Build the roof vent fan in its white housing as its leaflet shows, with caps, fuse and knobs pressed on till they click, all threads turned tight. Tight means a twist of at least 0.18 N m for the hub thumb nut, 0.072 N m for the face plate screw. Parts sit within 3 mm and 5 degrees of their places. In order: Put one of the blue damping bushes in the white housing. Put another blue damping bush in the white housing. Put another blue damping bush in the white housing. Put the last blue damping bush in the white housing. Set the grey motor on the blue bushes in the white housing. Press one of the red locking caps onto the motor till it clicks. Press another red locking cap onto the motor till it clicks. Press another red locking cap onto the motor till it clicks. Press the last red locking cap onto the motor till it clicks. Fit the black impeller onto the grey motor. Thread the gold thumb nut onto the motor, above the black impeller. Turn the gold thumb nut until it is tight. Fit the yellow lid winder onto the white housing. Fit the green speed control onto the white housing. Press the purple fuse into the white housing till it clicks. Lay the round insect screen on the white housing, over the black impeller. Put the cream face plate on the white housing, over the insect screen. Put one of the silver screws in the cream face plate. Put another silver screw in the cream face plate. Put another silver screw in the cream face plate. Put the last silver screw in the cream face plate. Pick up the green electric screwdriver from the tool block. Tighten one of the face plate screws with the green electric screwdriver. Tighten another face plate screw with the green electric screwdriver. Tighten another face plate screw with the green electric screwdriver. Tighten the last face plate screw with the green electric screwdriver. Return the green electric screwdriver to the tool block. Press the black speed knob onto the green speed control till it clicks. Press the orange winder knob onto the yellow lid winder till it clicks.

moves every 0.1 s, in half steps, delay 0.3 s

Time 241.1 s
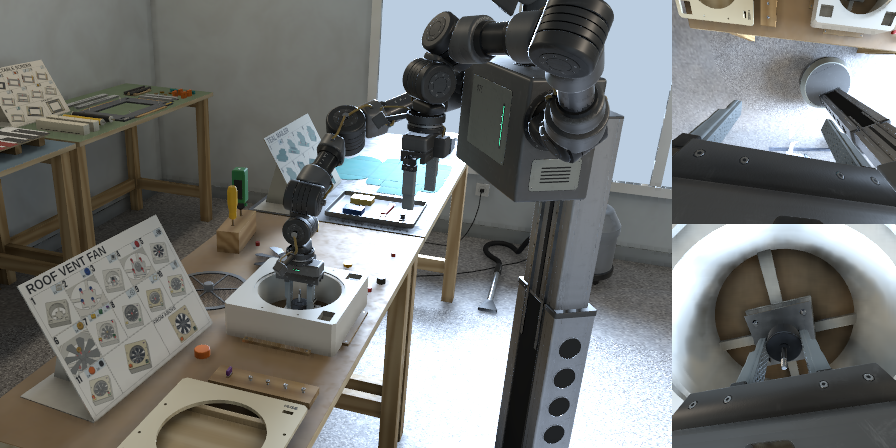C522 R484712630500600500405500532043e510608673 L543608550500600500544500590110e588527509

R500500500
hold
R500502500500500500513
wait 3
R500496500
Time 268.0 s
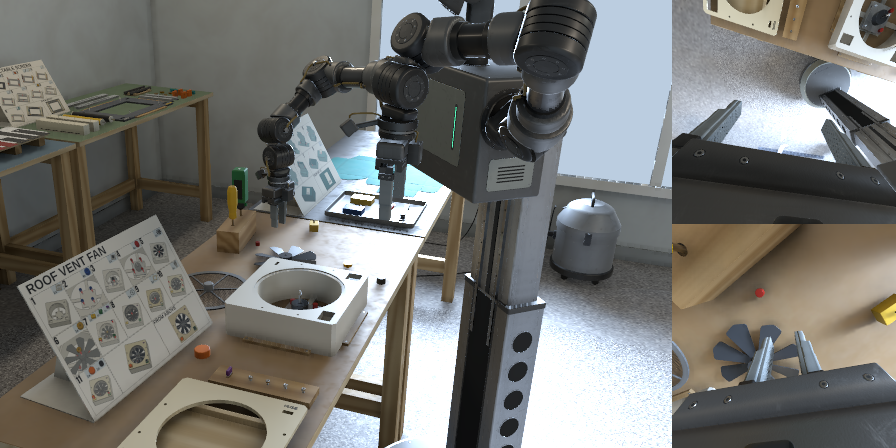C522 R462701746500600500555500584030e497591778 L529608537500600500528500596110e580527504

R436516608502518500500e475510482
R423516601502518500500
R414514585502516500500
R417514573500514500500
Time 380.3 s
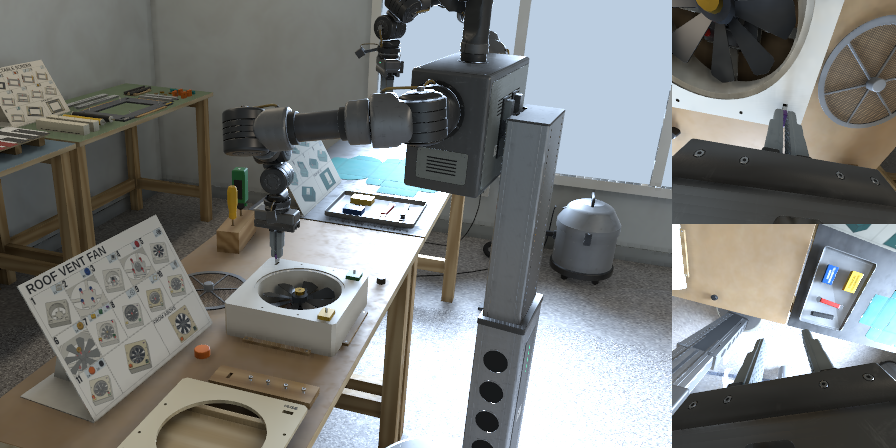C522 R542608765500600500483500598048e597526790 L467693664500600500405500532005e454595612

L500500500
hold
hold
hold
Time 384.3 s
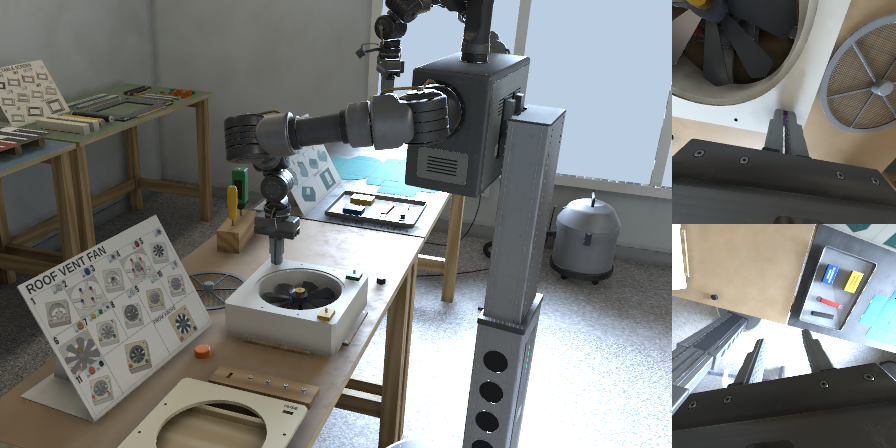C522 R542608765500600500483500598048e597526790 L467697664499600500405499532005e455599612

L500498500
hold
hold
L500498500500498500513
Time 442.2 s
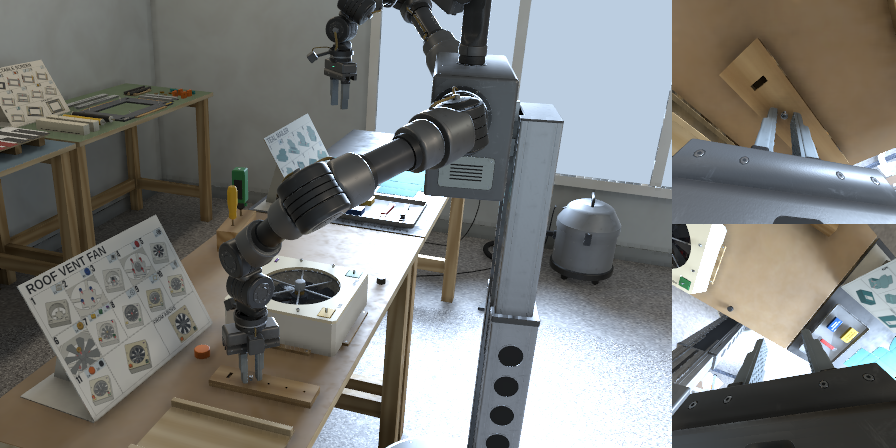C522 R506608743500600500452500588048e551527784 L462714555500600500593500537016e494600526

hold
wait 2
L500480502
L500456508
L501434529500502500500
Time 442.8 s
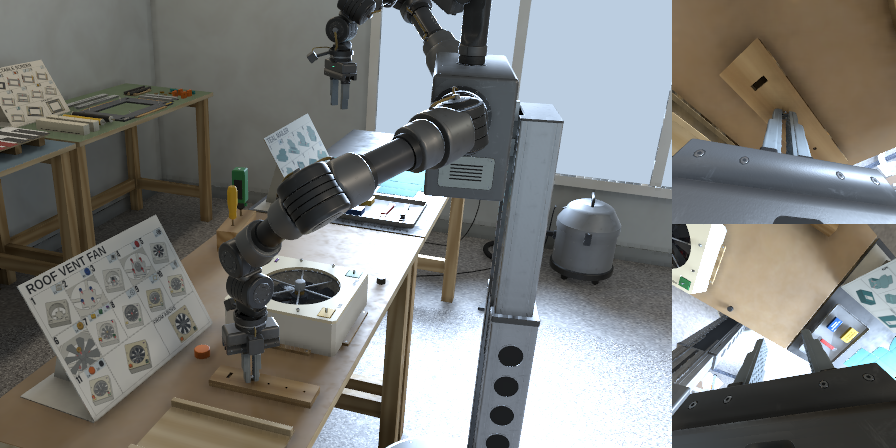C522 R506608743500600500452500588048e551527784 L462714555500600500593500537008e494600526

L504424554500504500500
L504424581e471456526
L503432599e458464548
L503444612
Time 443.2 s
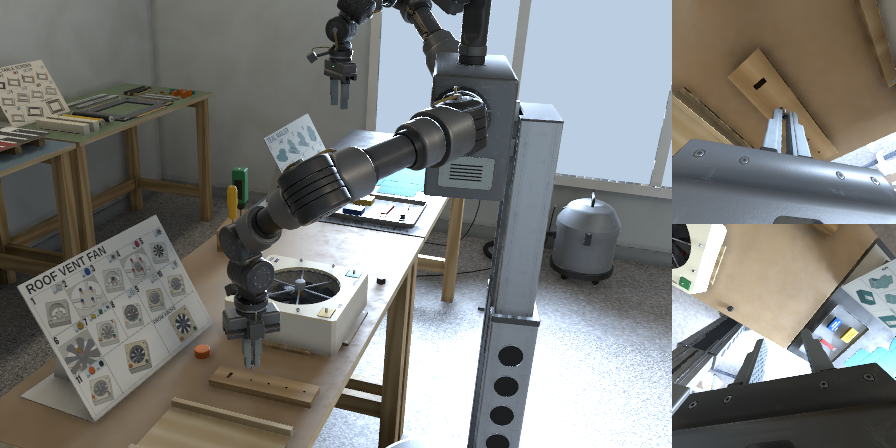C522 R506608742500600500452500588048e551527784 L463702561499600500593501536008e494594525

L502452615
L505460612500498498500
L504464604
L503476583
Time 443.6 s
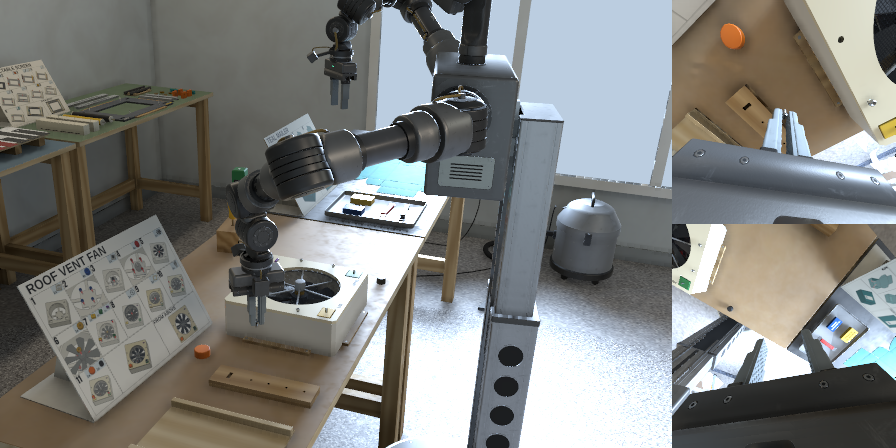C522 R506608743500600500452500588048e551527784 L463690583499600500593501536008e485588536

L502488562
L500508535
L500522516
L501520504
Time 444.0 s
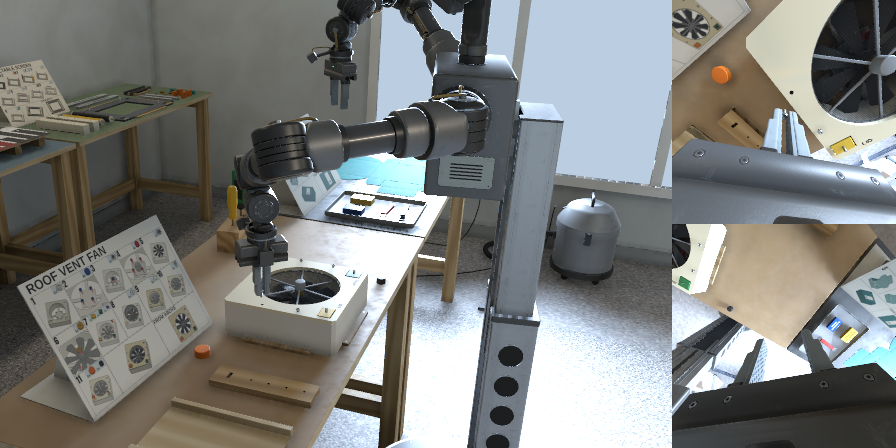C522 R506608743500600500452500588048e551527784 L464685600500600500593500537008e478586549

hold
hold
hold
L500500500
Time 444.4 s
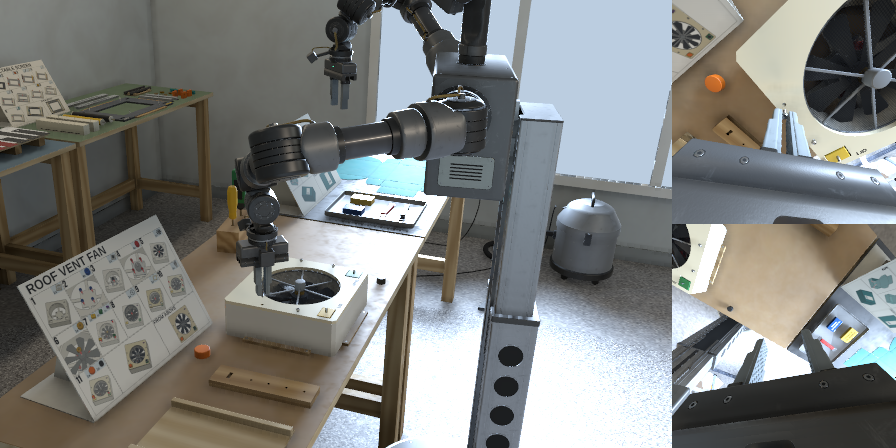C522 R506608743500600500452500588048e551527784 L464688602500600500593500537008e477589551

L500506500
L500510498
L500512498
L500512500
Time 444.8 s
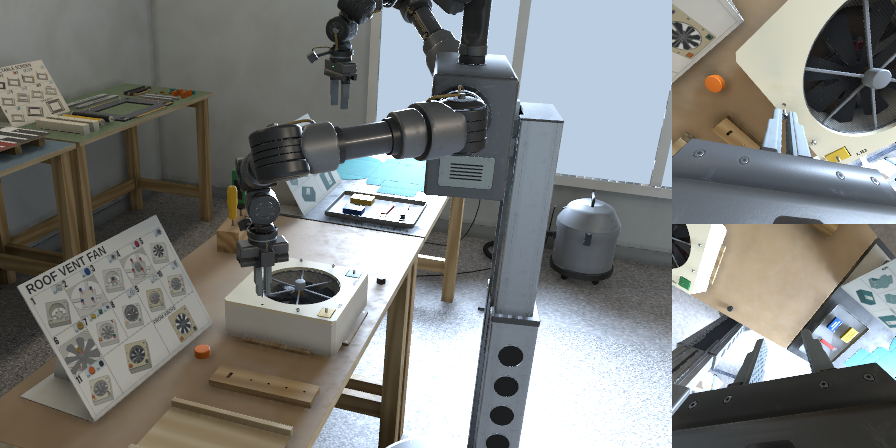C522 R506608743500600500452500588048e551527784 L464688603500600500593500537008e477589551

L500512502
L500512502
L500512500
L500512498
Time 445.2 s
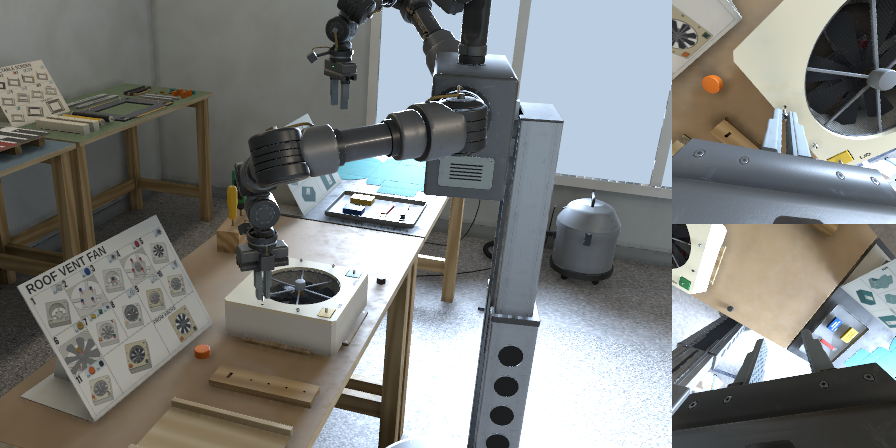C522 R506608743500600500452500588048e551527784 L464691602500600500593500537008e477591552

L500510498
L500510500
L500512500
L500512500
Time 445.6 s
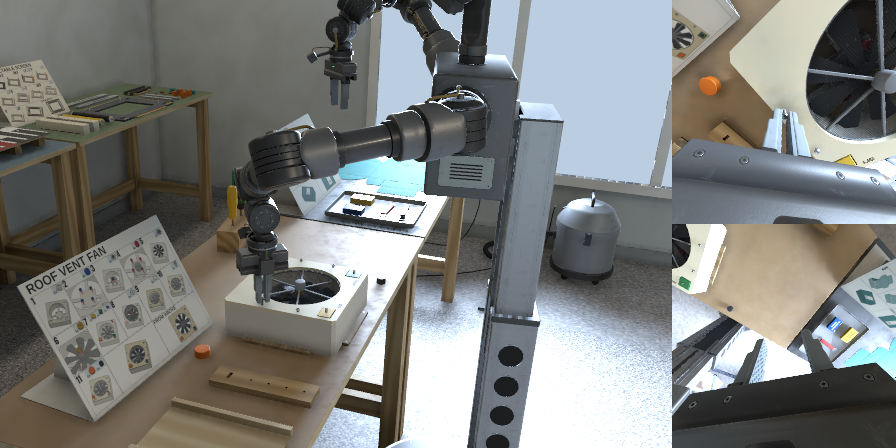C522 R506608743500600500452500588048e551527784 L464693602500600500593500537008e477592552

hold
L500500500
hold
hold
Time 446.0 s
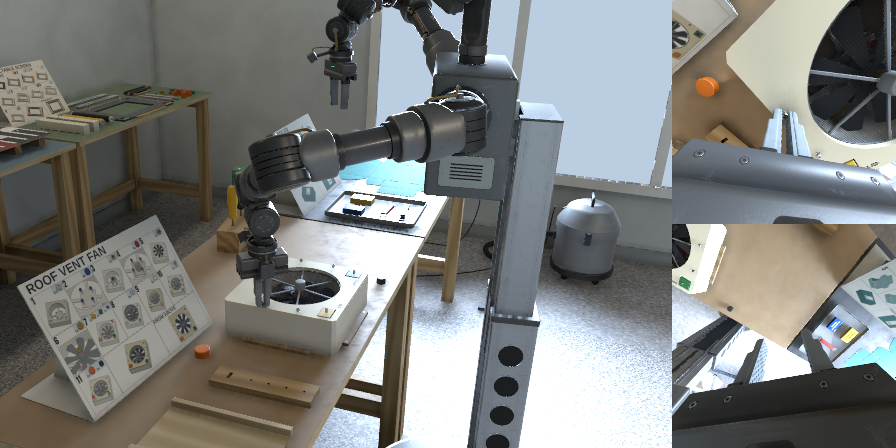C522 R506608743500600500452500588048e551527784 L464695602500600500593500537008e477594553

hold
hold
hold
L500500500500500500512
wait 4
R499506512500508500500 L502486500
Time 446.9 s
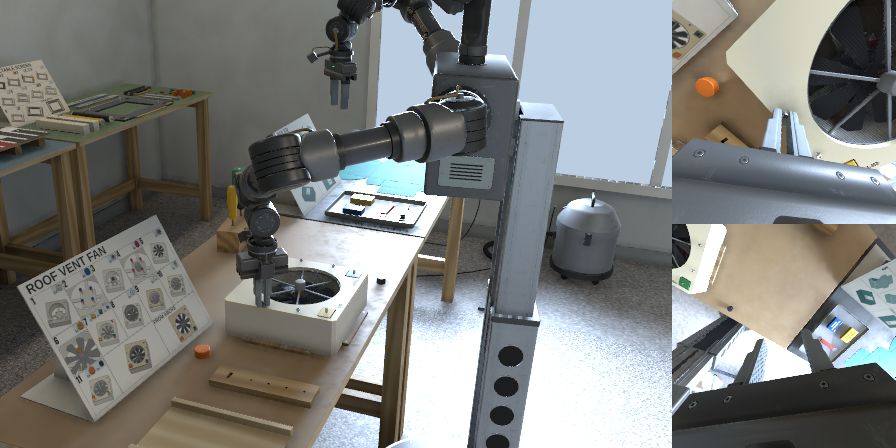C522 R506608743500600500452500588048e551527784 L464695602500600500593500537020e477594553

R495514530500522500516 L502464499500498500500
R491526555500544500500 L508432494500496500500
R487538583500564500500 L516404485500492500500
R485548601500576500500 L524384477500490500500
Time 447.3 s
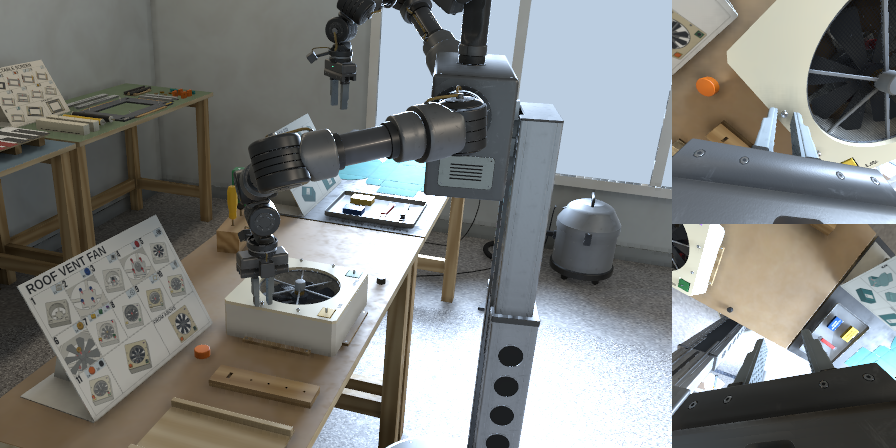C522 R506609745500600500458500591048e552528786 L464692602500600500593500537020e477592552

R483552609502582500500e520546536 L527376473498488500500e517400463
R482552611502586500500 L530374470498484500500e524382469
R482552611502584500500 L530376470499482498500e532384470
R482552611502586500500 L530374470500482498500e542390469
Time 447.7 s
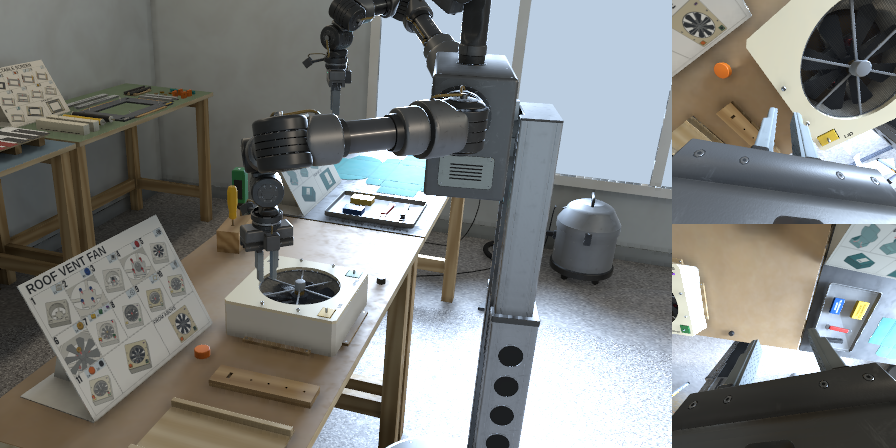C522 R502618764501600499507501600064e555538793 L468670598499600500590500543020e480576544

R480552610502586500500 L527374473500480498500e552386471
R480552610502586500500 L525370473500480498500e560390473
R481552608504584501500 L525372473499480498500e565398476
R482550605504586501500 L525374473499482498500e567412477
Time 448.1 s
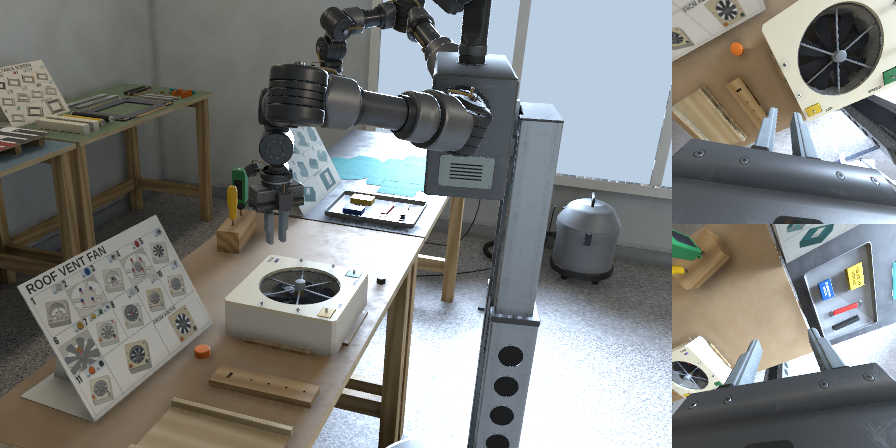C522 R498629787501600499563500577064e556547798 L474644592499600501584501555020e489553537

R482548603501586502500 L527382473499482498500e571418480
R481546598501586502500 L522402478499486498500e563430486
R482544594502584500500 L516426483500490498500e547452493
R481542588502582500500e454552493 L509456490500494498500
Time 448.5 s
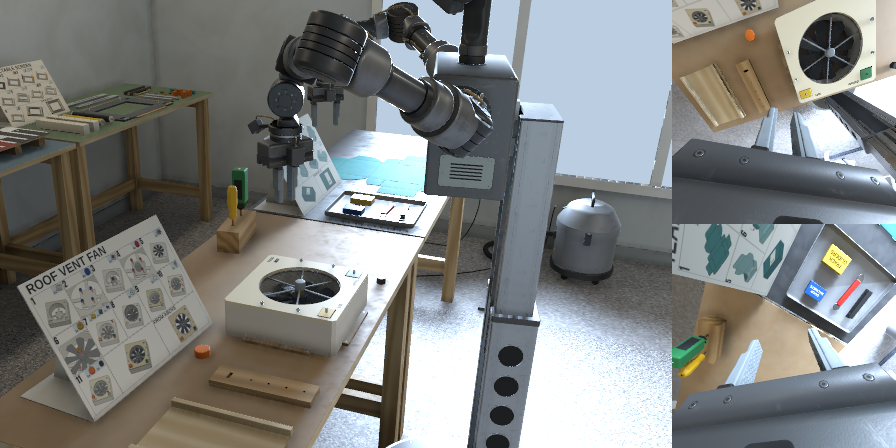C522 R495640808501600499596500527064e553555799 L479619587499600500576500565020e503534532

R481540582502580500500e451554489
R484534566502568500500
R487522546502548500500
R492510525502528500500
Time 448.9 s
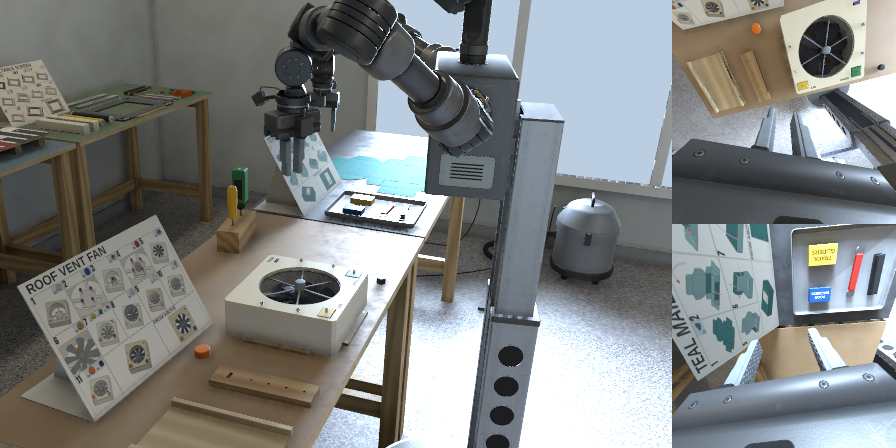C522 R492648827500600499595499469064e544564798 L481608585500600501573500569020e510528530

R498502510502512500500
hold
R502500500
hold
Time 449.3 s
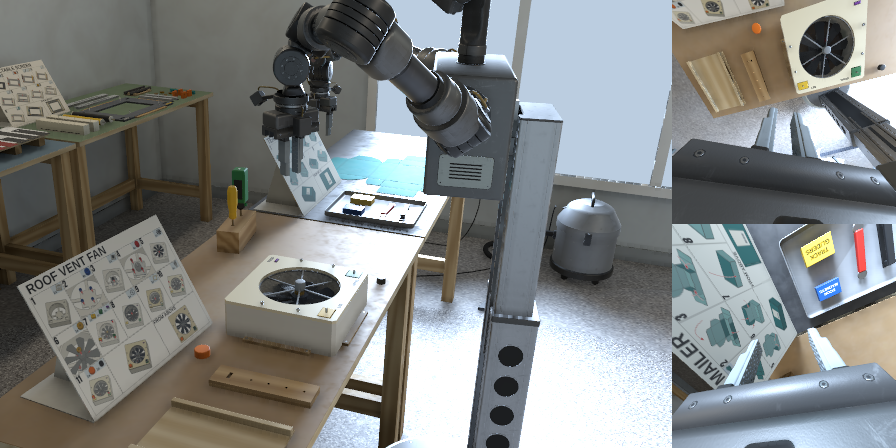C522 R490652833500600500585499447064e537569795 L481608585500600500573500569020e509528530

hold
hold
B499500504
B496500515
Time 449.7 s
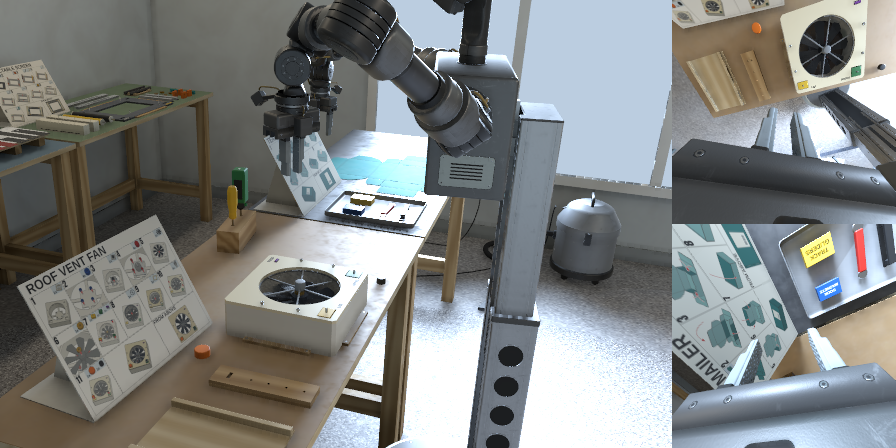C522 R491652833500600500585500448064e537569795 L481608585500600500573500569020e509528530

B493500529
R499496494 B490500543
L504500493 B487499555
R497496493 L504500493 B484499564
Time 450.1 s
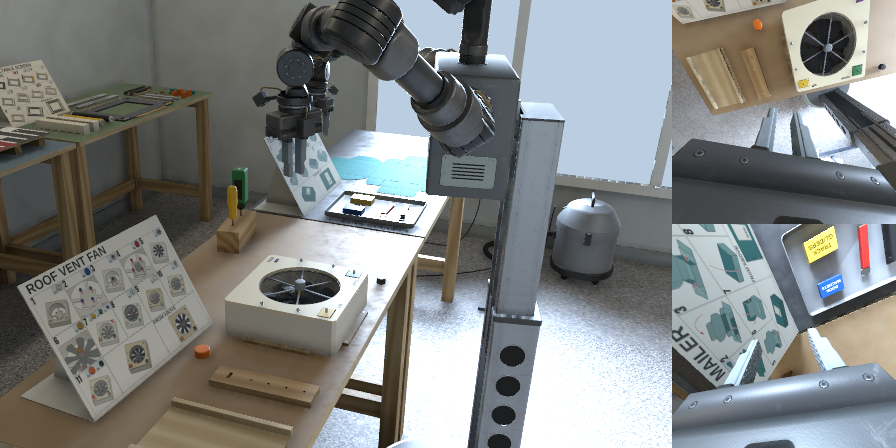C522 R484652829500600500587500451064e533569793 L485608580500600500570500572020e516528527

B483499570
B482499572
B482499573
L501498502 B482499571
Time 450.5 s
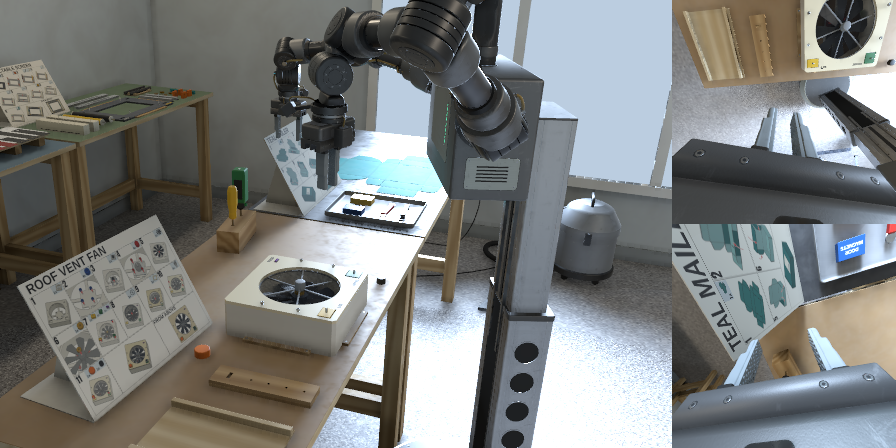C522 R458652804500600500595500468064e513569778 L506609560500600500555500584020e546528514

B484499564
B486499556
B490499544
L495500503 B493500531
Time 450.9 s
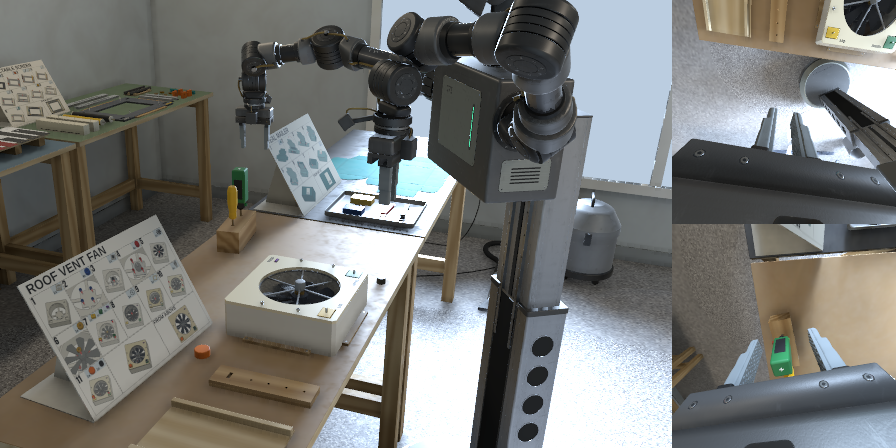C522 R436652772500600500599500489064e495569758 L534608544500600500536500593020e583528507

R499502504 B496500516
R500504508 L493500504
hold
hold
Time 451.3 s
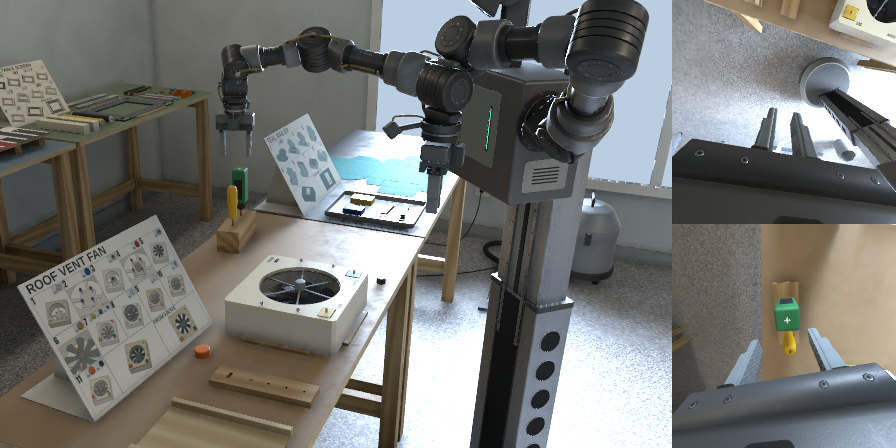C522 R428651755500600500600500499064e487569747 L548608538500600501527500596020e601528506

hold
hold
R504504501500506500500
R503512507500512500500
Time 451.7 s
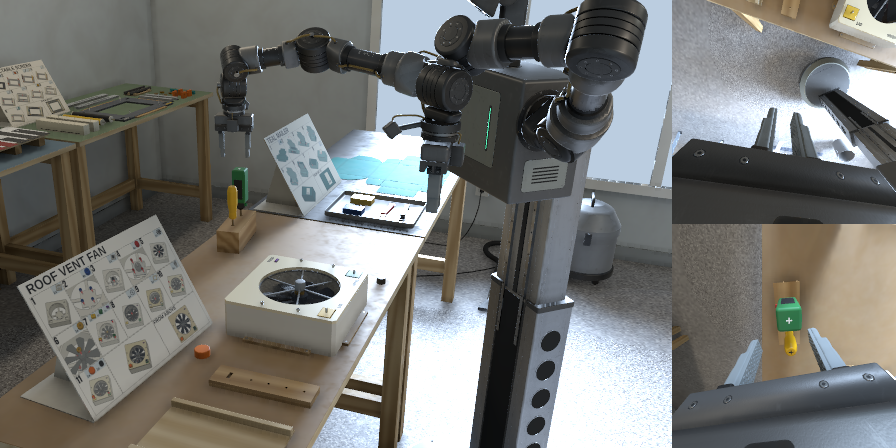C522 R428652757500600500600500499064e488569748 L548608538500600500527500596020e600528506

R504518511500514500500
R502516511500514500500
R503510507
hold
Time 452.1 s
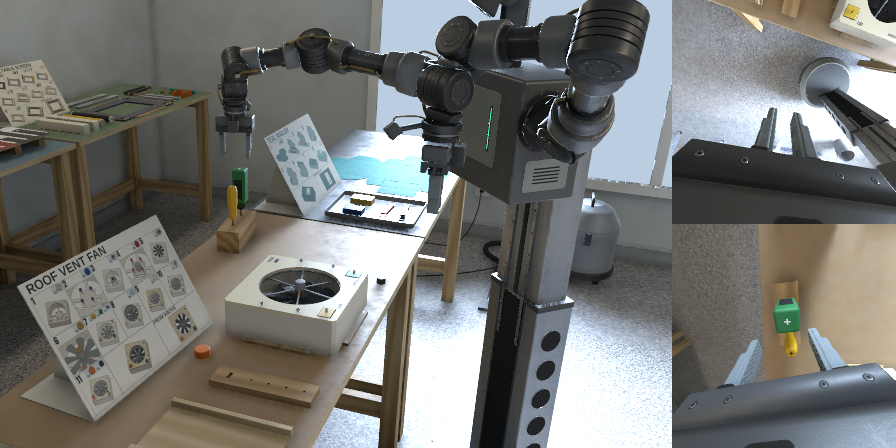C522 R428654757500600500600500492064e488570749 L548608538500600500527500596020e600528506

hold
hold
hold
R507514504500508500500
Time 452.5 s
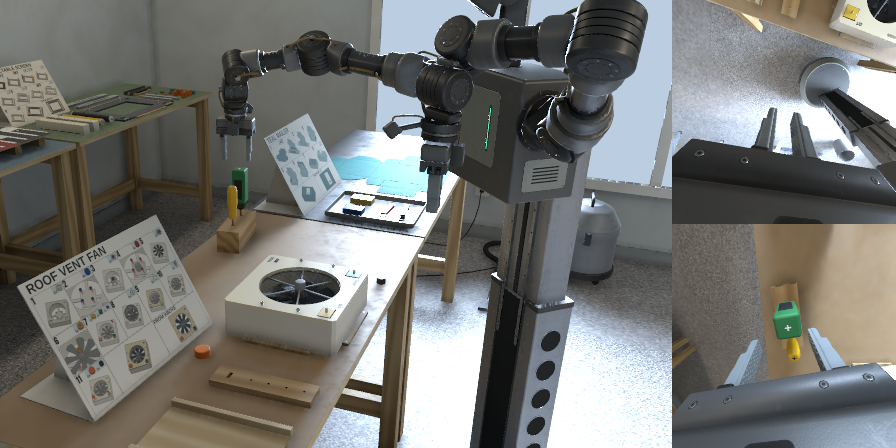C522 R429655758500600500599500489064e488571749 L548608538500600500527500596020e600528506

R513532507500514502500
R513554507
R505566503500504500500
R502576500
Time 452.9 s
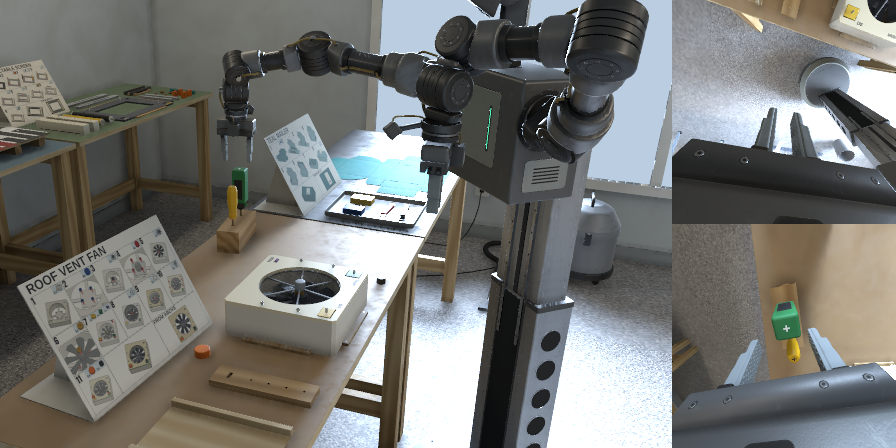C522 R430658759500600500599500484064e489572751 L548608538500600500527500596020e600528506

R499574498
R500562500
R500550500
R500536500
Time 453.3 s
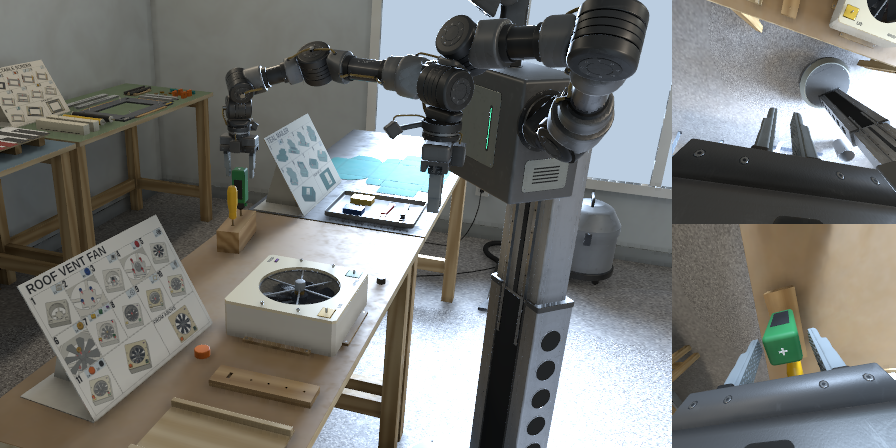C522 R431673759500600500598500482064e488581750 L548608538500600500527500596020e600528506

R502526500
R502514500
hold
hold
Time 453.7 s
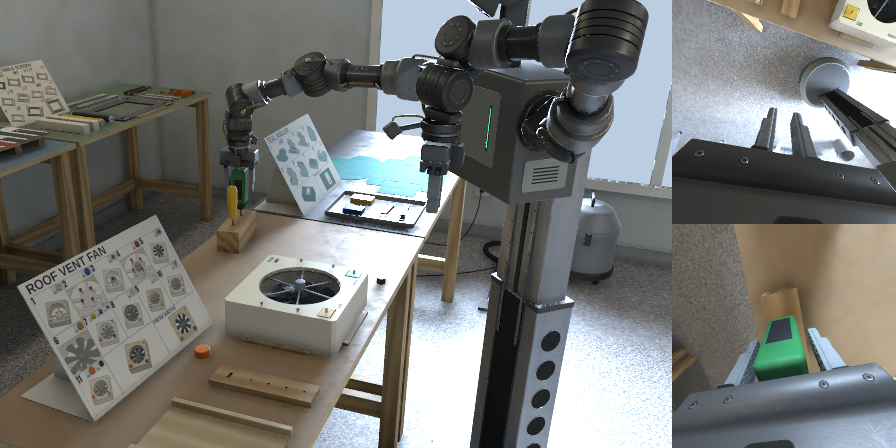C522 R431681759500600500598500482064e488587749 L548608538500600500527500596020e600528506

R500500500500500500460
R500498500500500500460
R500500500500500500460
R500500500500500500460
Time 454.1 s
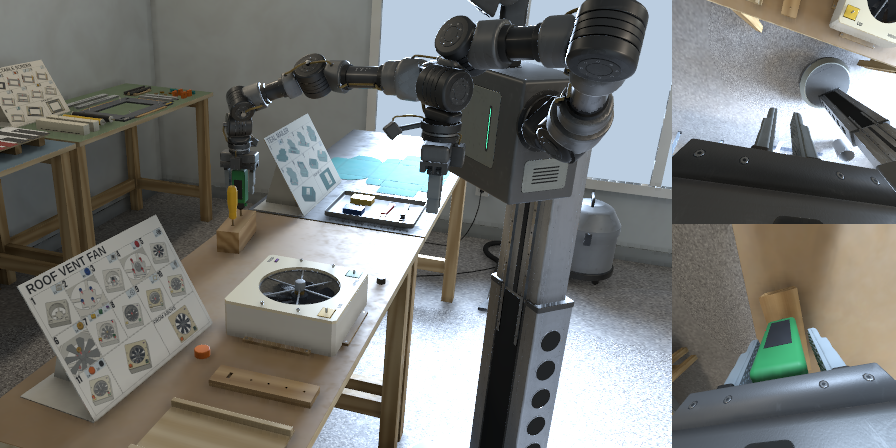C522 R431682759500600500598500482064e488587749 L548608538500600500527500596020e600528506

R500500500500500500460
R500500500500500502490
R500500500500500502490
R500500502500500500490
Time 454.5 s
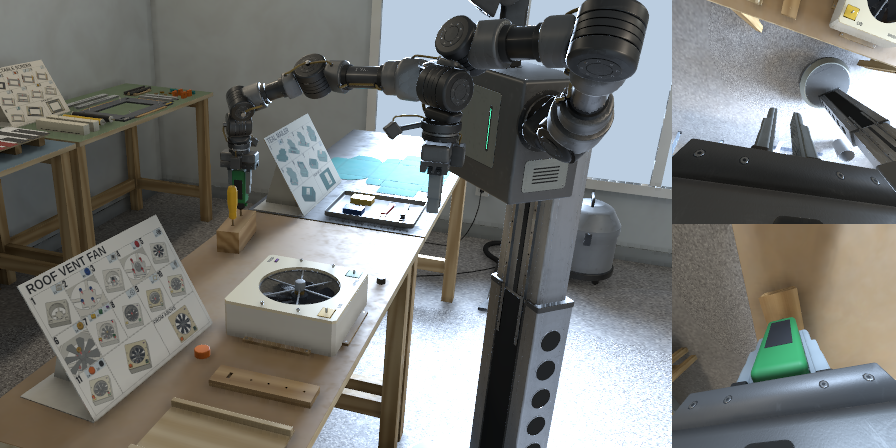C522 R431682759500600500598500482042e487587748 L548608538500600500527500596020e600528506

hold
hold
R500500500
hold
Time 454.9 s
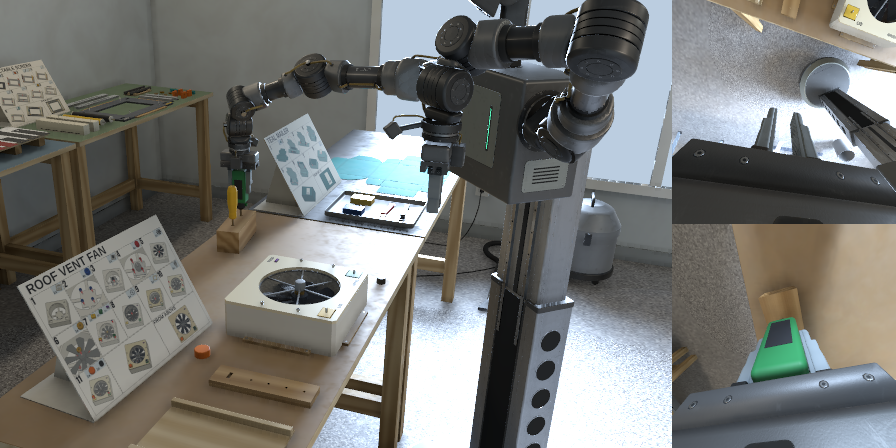C522 R431682759500600500598500482042e487587748 L548608538500600500527500596020e600528506

hold
hold
R500478500
R500454500
R500426500
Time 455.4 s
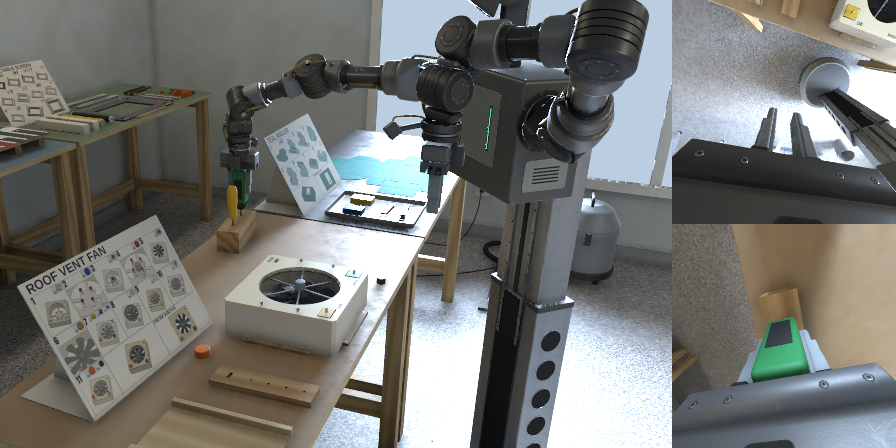C522 R431682759500600500598500482042e488587749 L548608538500600500527500596020e600528506

R502410499
R510410492
R523420481
R546432463
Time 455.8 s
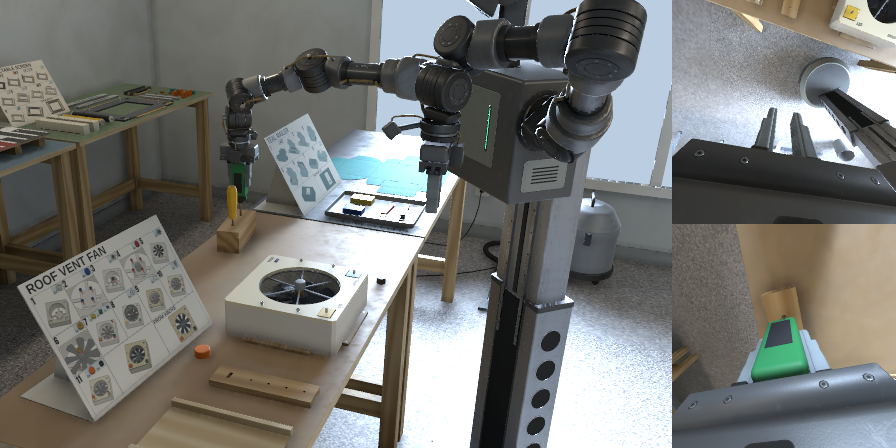C522 R431672759500600500598500482042e489579752 L547608538500600500527500596020e600528506

R567438444
R579450426500498500500e550470557
R583462410e536476537
R575482392498498500500e515486514
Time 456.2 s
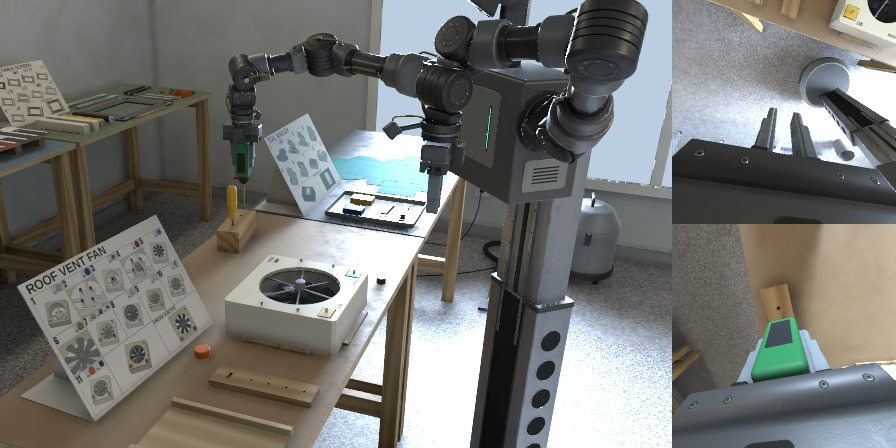C522 R437656754500600501598500482042e497571762 L547608538500600500527500596020e600528506

R563500381499498498500e494496492
R552510376499498498500e474492469
R548514374499498498500e464480453
R548510376e460478443
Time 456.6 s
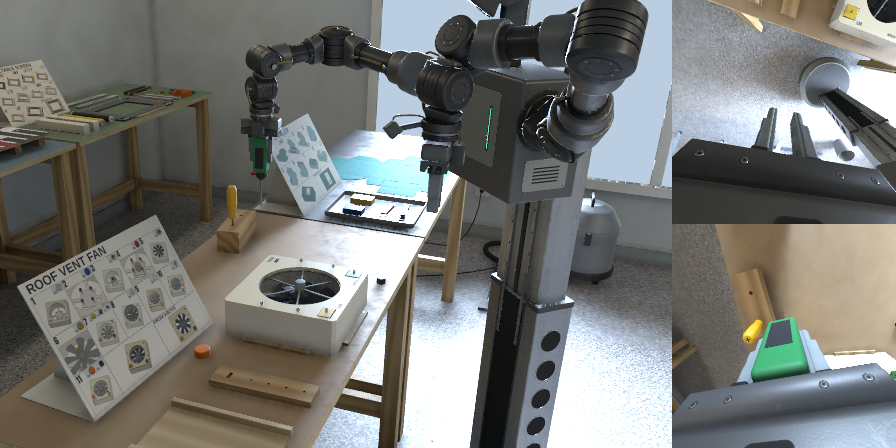C522 R452650735499600501599502483042e501568766 L548608538500600500527500596020e600528506

R552504375e456480432
R553500377e456484426
R555496377498498500500
R556494375
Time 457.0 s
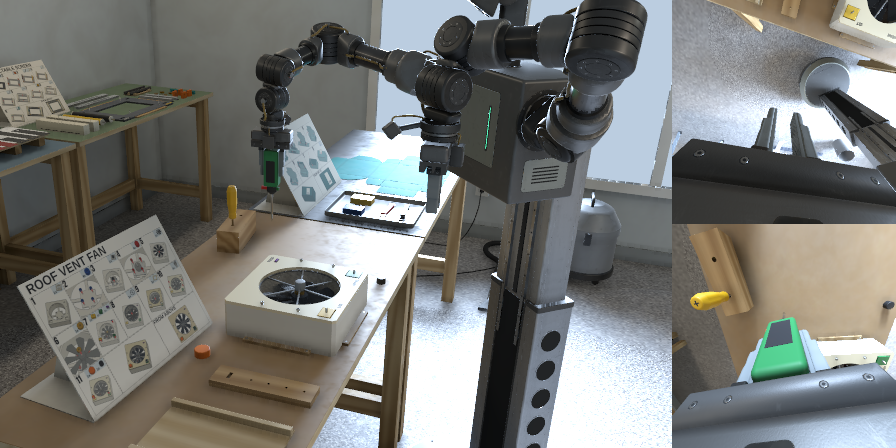C522 R462653710499600501599501484042e493564755 L547608538500600500527500596020e600528506

R555494377
R554492383e463484393
R552490391e471482395
R540490415e483484416
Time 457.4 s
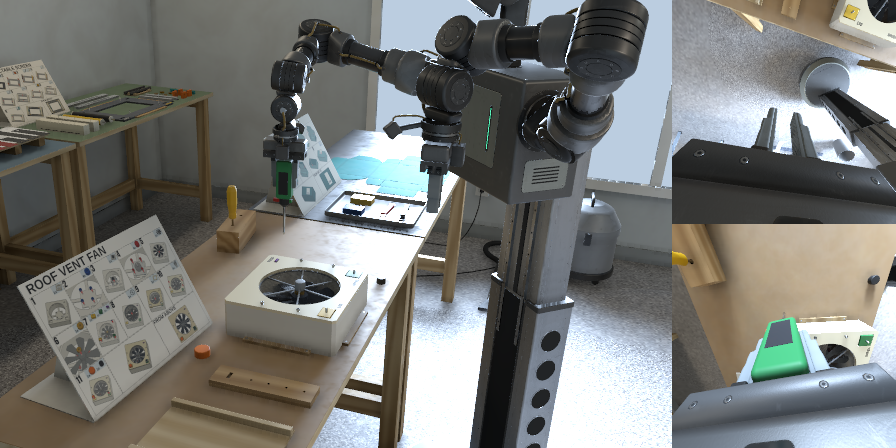C522 R473652685499600500599501485042e484561738 L548608538500600500527500596020e600528506

R530494441
R515496471
R506498493
hold
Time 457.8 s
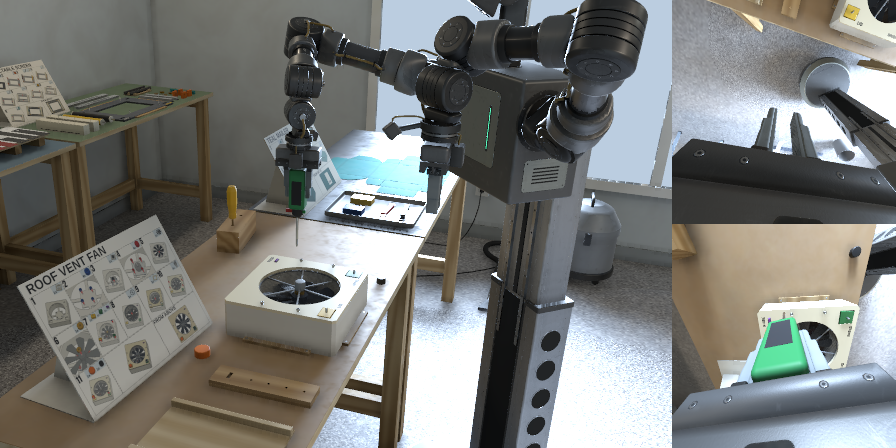C522 R482651665499600500599501485042e480558720 L548609538500600500527500596020e600528506

hold
hold
hold
hold
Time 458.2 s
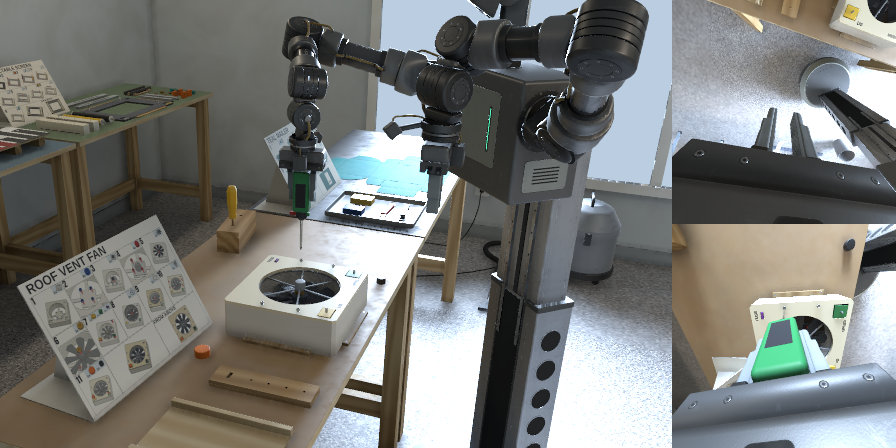C522 R483651663500600500599500485042e480558719 L548608538500600500527500596020e600528506

R501496496
hold
hold
hold
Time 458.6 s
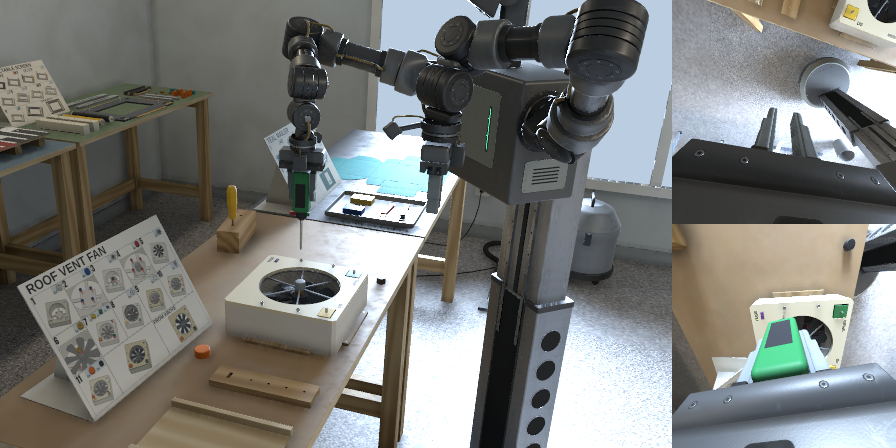C522 R483651663499600500599500485042e480558719 L548608538500600500527500596020e600528506

R502498500
hold
R502506500
R503520503
R505530505
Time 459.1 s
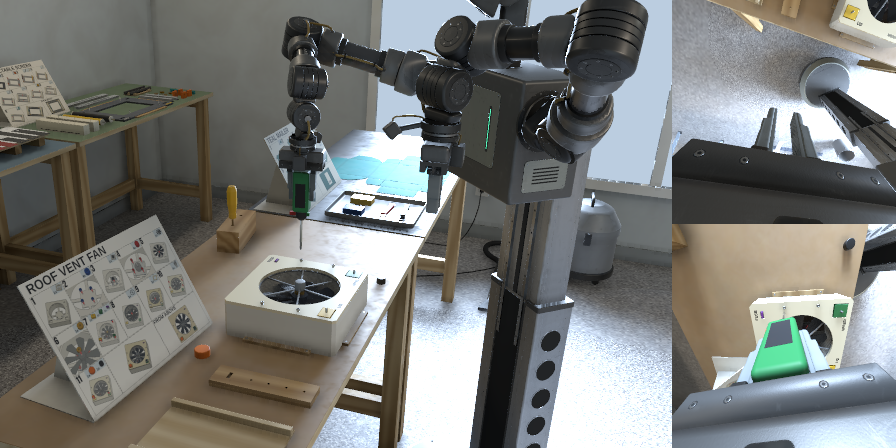C522 R483651663499600500599500485042e480558719 L548608538500600500527500596020e600528506

R503528503
R502518500
hold
R502500500
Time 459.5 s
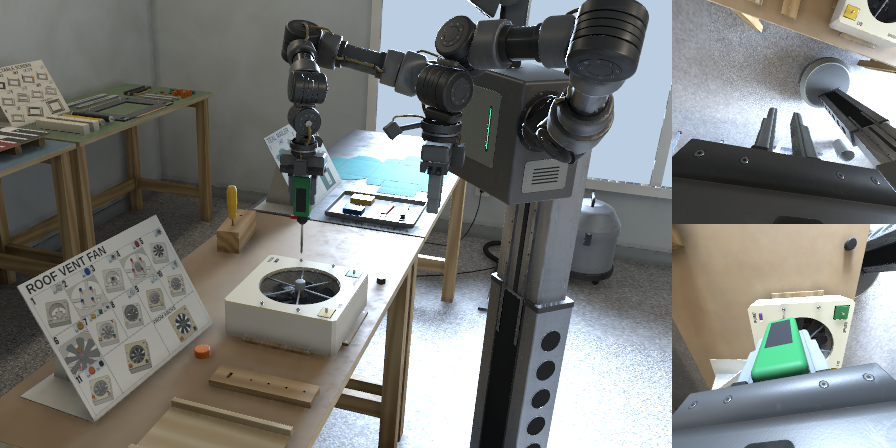C522 R484655663499600500599501485042e479562719 L548608538500600500527500596020e600528506

hold
hold
hold
hold
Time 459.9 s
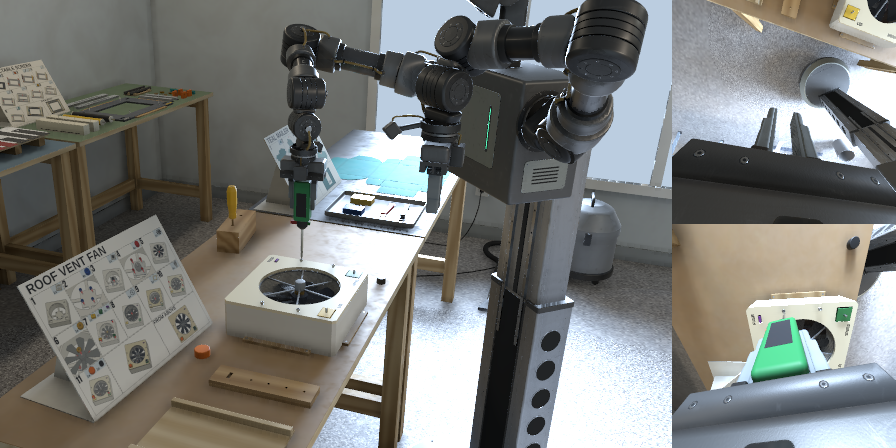C522 R484657663499600500599500485042e479563718 L548608538500600500527500596020e600528506

R500498502
hold
hold
hold
R500500500
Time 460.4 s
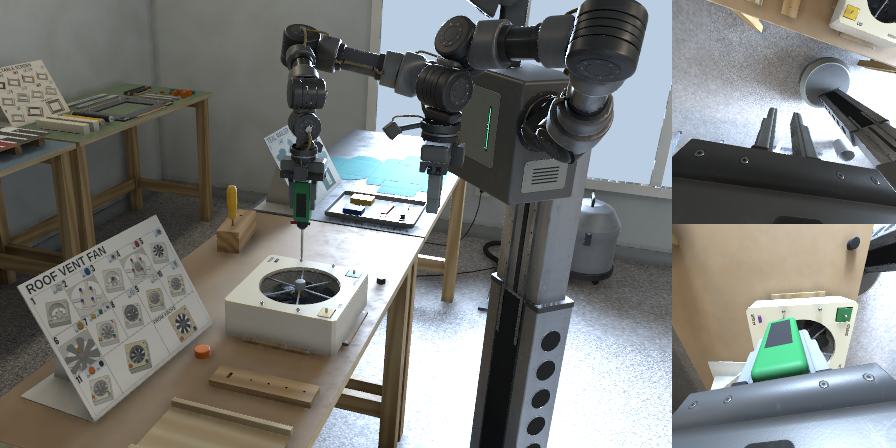C522 R484657664499600500599500485042e479563719 L548608538500600500527500596020e600528506

R500506500
R500510500
R502512500
R502514500
hold
R500514500
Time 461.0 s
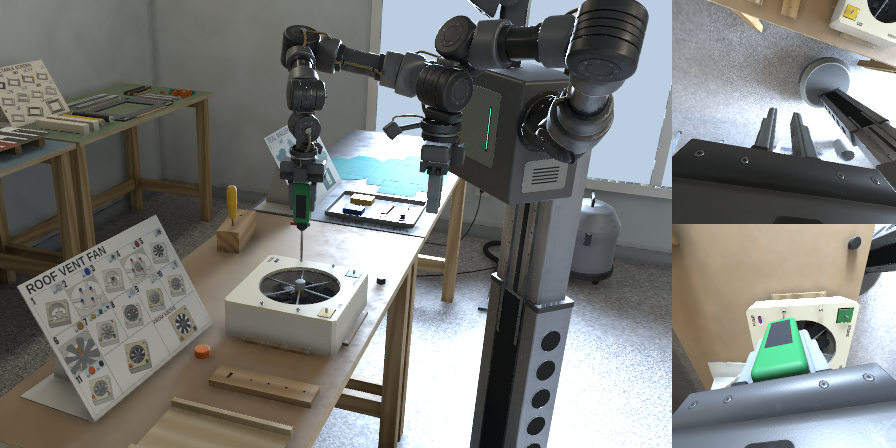C522 R484658664499600500599501485042e478564718 L548608538500600500527500596020e600528506

hold
hold
R500516502
hold
